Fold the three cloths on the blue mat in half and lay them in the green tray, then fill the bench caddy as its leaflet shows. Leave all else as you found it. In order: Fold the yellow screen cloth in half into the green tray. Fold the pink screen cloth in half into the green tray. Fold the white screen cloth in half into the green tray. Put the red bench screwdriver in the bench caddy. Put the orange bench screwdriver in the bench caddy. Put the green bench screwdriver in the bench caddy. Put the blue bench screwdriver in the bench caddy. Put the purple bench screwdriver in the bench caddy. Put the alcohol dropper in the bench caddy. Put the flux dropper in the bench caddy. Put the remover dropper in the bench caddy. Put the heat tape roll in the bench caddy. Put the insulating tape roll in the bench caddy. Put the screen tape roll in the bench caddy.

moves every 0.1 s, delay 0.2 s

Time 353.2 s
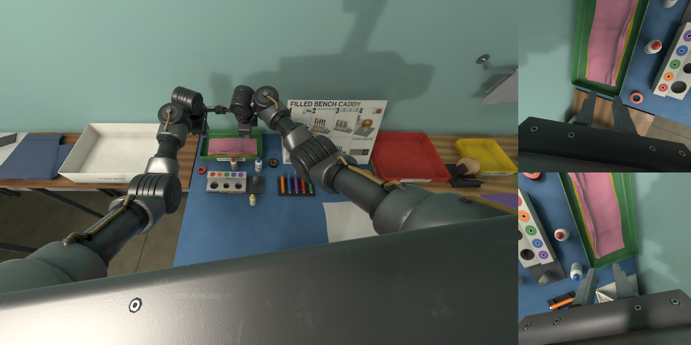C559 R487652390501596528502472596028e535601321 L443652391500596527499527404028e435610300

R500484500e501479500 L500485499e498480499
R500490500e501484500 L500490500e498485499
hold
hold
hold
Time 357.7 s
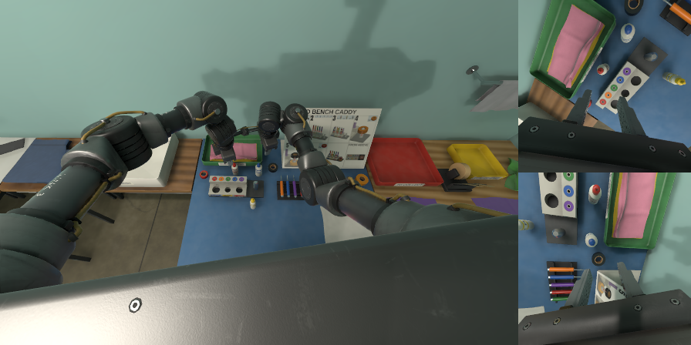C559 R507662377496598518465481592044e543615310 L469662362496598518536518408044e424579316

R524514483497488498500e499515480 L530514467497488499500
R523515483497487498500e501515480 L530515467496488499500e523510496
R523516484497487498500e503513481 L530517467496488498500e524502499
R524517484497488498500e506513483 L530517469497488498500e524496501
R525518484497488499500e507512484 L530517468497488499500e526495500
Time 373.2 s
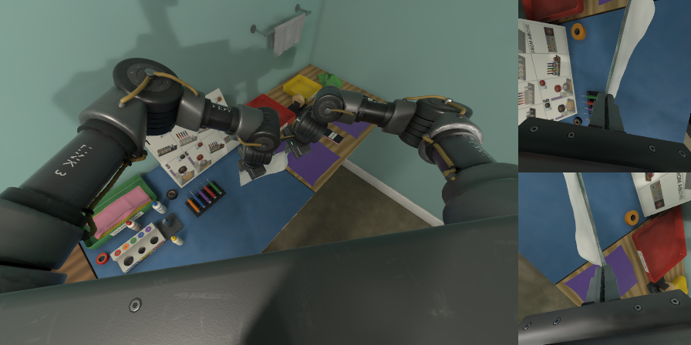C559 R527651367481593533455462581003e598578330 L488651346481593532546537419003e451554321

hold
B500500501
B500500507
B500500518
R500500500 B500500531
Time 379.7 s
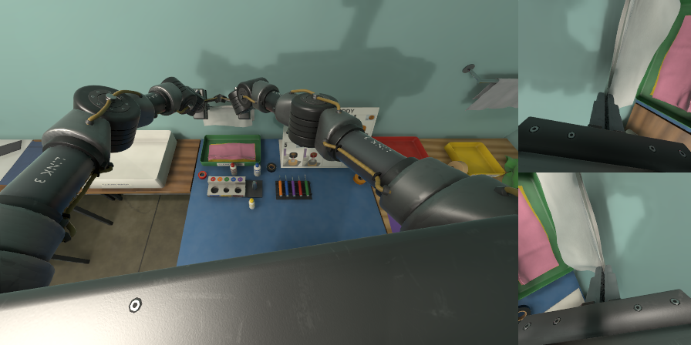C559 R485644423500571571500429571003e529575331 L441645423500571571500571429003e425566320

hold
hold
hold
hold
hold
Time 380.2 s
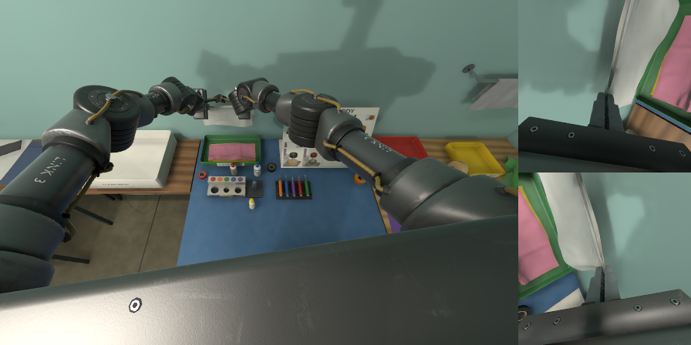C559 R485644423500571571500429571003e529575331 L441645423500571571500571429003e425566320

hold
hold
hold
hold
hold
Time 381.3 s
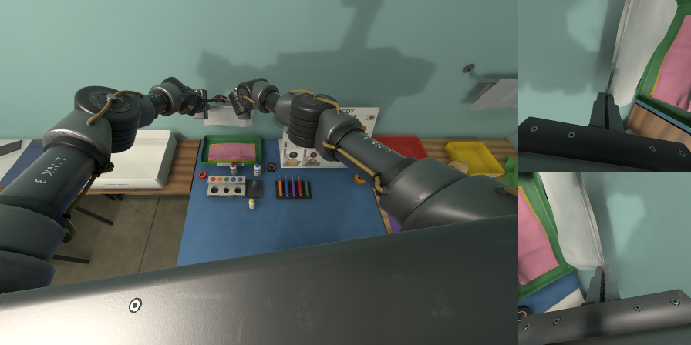C559 R485645423500571571500429571003e529575331 L441645423500571571500571429003e425567320

R500530500e496528497 L500530500e503529499
R500528499e496526497 L500527500e502527499
R500523499e499523499 L500524499e501524500
R500520500e500521500 L500520500e499521500
R500522500e500523500 L500522499e499522500
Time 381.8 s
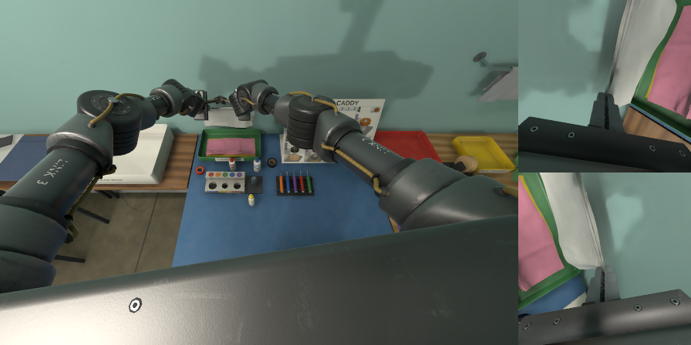C559 R485646422500571571500429571003e528577330 L441646423500571571500571429003e425569320

R500523500e500523500 L500522500e499522500
R500522500e501523500 L500523500e499522500
R500522500e500523500 L500523500e500523500
R500522500e500522500 L500522500e500522500
R500522500e501523501 L500521500e499522500
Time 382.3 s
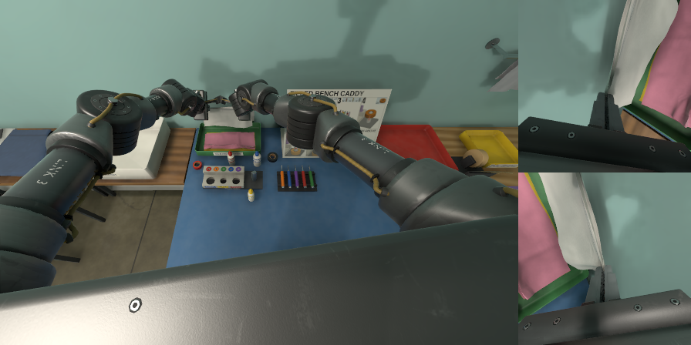C559 R485646423500571571500429571003e528576330 L441646423500571571500571429003e425568320

R500517500e505520503 L500517500e496518501
R501512500e505515503 L500512500e496513501
L500504500e498505500
Le500501500
hold
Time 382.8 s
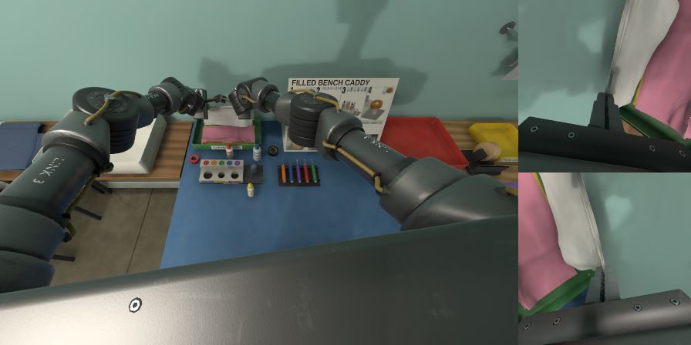C559 R485644423500571571500429571003e529575331 L441644423500571571500571429003e424566320

hold
hold
R500501500
R500501499 L500501499
R500502496498500500500 L500502496498500500500
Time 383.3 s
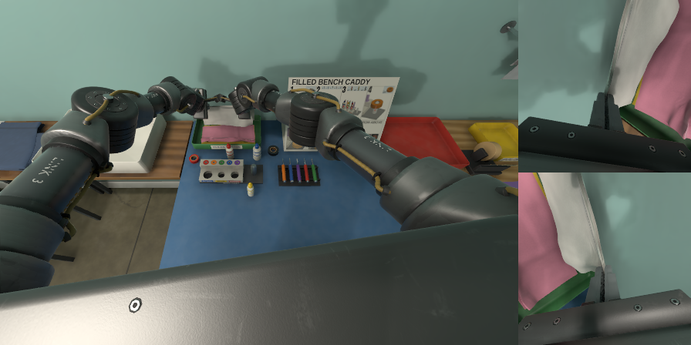C559 R485644423500571571500429571003e529575331 L441644423500571571500571429003e424567320

R500503492496500500500 L500503492496500500500
R500505489495501501500 L500504489495500500500
R500506487494501501500 L500506486493500500500
R500508485492500500500 L500507486492500500500
R500508486492500500500 L500508486492500500500
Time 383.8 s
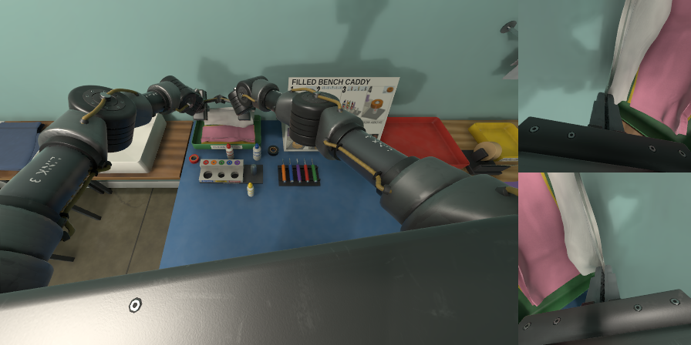C559 R485645420500574568500432574003e530575332 L441646420500574568500568426003e423566320

R500509486492500500500 L500510486492500500500
R500510487492500500500 L500510486492501500500
R500510488492500500500 L500511487492501500500
R500510488492500500500 L500511488492500500500
R500510488492500500500 L500511488492500500500
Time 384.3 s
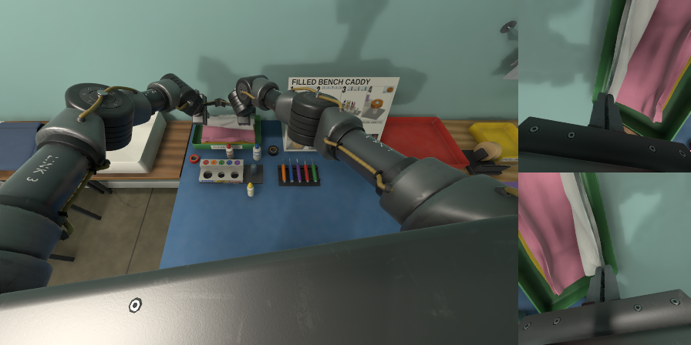C559 R485650413500582557501443582003e529575331 L441650413500582557500557418003e423565320

R500510488492500500500e486498494 L500510488492500500500
R500510489493500500500 L500510488492500501500
R500511488493500500500 L500511488492500501500
R500512487492500500500 L501512488492500500500
R500512487492500500500 L500512488493500500500
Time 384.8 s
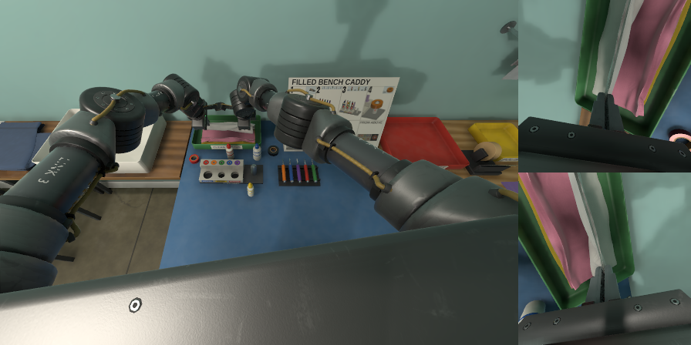C559 R485655407500589545501455589003e522574328 L441655407500589545500545411003e428567320

R501511488492500500500 L500511488493500500500e519511498
R501511489493500500500 L501511488493500500500e522513496
R501511488493500500500 L501511488493500500500e522515495
R501510488494500500500 L501509489493500501500
R500510489494500500500 L500509488493500501500
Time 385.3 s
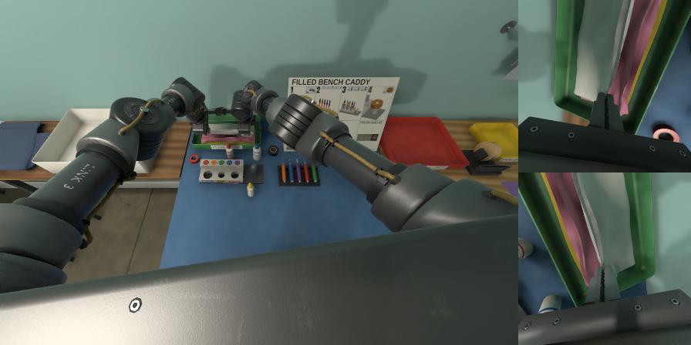C559 R485661401500595533500467595003e521575327 L441662401501594533500533406003e438573319

R500510489494500500500 L500508489494500500500
R500508491495500500500 L500508489495500499500
R499504494497500500500 L500505492496500499500
R500502497498500500500 L500502495498500500500
R500500499
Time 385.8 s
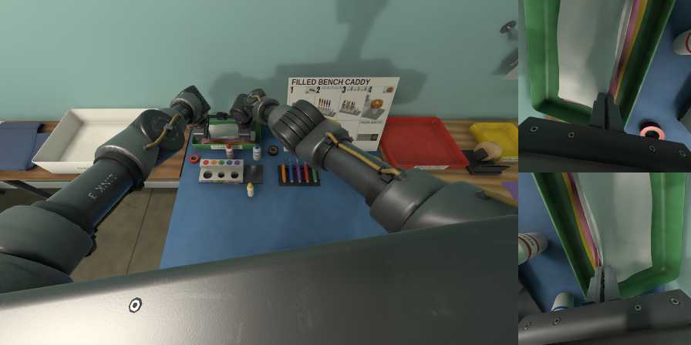C559 R485666396500597522500478597003e523579327 L441666396501597522500522403003e443578317

hold
hold
hold
R500500500500500500525 L500500500500500500525
hold
hold
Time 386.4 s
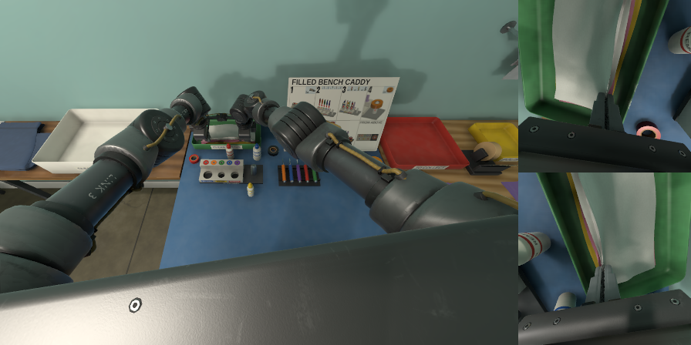C559 R485667395500598521500479598003e523580326 L441667394501598521500521402003e442577317

L500500500
hold
hold
hold
hold
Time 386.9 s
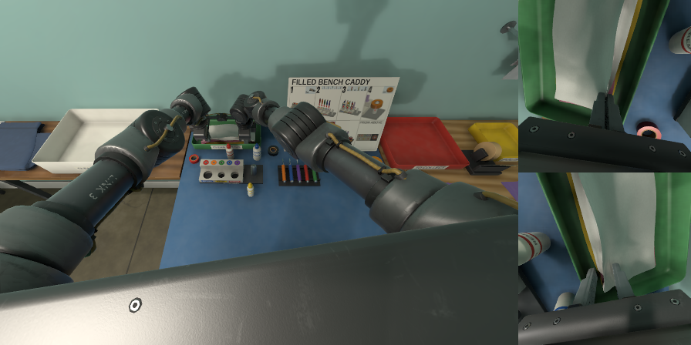C559 R485667395500598521500479598028e523580326 L441667395501598521500521402004e442578317

hold
hold
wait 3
R500497499e505504501 L499497500
R499493498e509506502 L499495499e494489504
R500490496e513509502 L498492497501499500500e486482507
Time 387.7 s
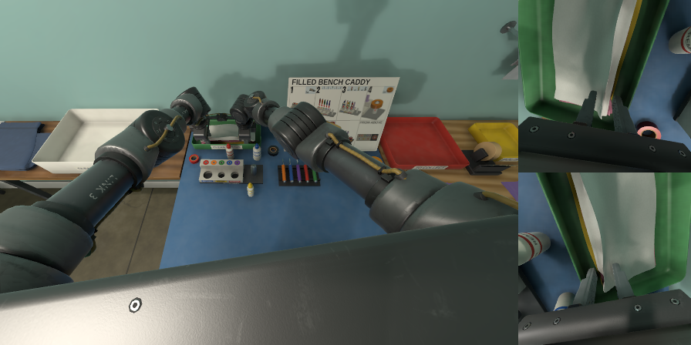C559 R485667395500598521500479598028e523580326 L441667394501598521500521402028e442578317

R500488494501500500500e515510502 L499488495e479477508
R501487493 L500486493e473477507
R500486493501500500500 L501484494501501500500e469478505
R500486494501500500500 L501484494502501500500e468481503
R500486495502500500500 L500484496503500500500
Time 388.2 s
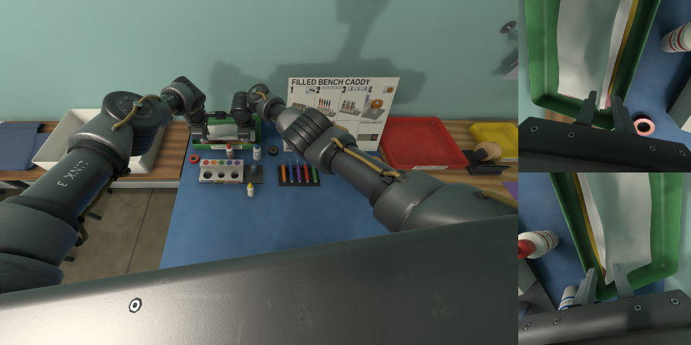C559 R485661393500598522500478598028e529584327 L441662392500598522501522402028e434569320

R501485496503500500500 L500484496503500500500
R501485497503500500500 L501485496503500500500
R501488498502500500500 L500488497
R500491498502500500500 L500492498501500500500
L500496499
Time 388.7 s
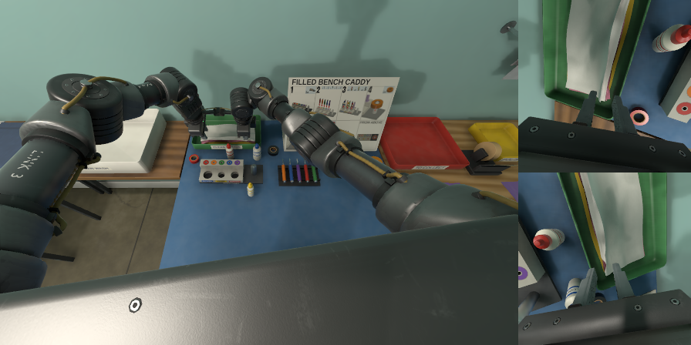C559 R485653390500596527500473596028e535589327 L441653390500596527500527404028e419559321

L500498500
hold
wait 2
R499499500
Re499511493
Re499521487
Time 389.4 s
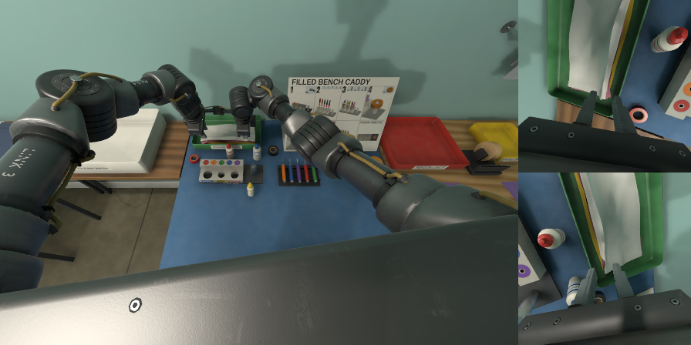C559 R485652390500596528500472596028e535590327 L441652390500596527500527404028e418558321

Re499526484
Re498523484
Re497521484
Re497517486
Re497515487
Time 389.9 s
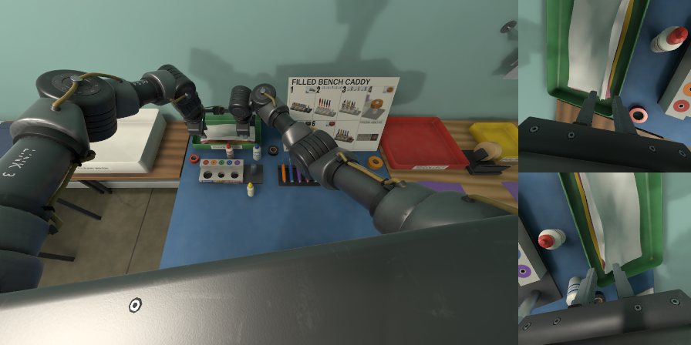C559 R485652390500596527500473596028e534598321 L441652390500596527500527404028e418558321

Re496513488
Re496511489
R500500500500500500500e495508491
Re495506492
hold
